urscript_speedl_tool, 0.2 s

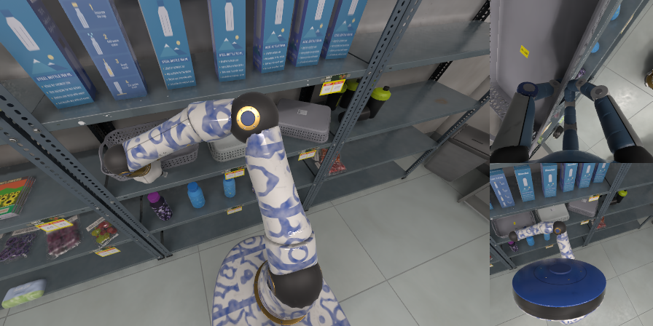R -320 546 426, -13 85 51, 23 52 -82, 1, tips 0 -16 144, 5 -1 145, -5 0 145. Base. Camera 1063, 0 75 66, 100 0 0

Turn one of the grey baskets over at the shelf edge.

speedl(in_tool([-0.112, -0.052, 0.179, -0.06, 0.08, 0.09]), a=5)
rq_move(225)
set_thumb([0.000, 0.000, 0.000])
set_index([0.000, 0.000, 0.000])
set_middle([0.000, 0.000, 0.000])
set_base([0.000, 0.000, 0.00])
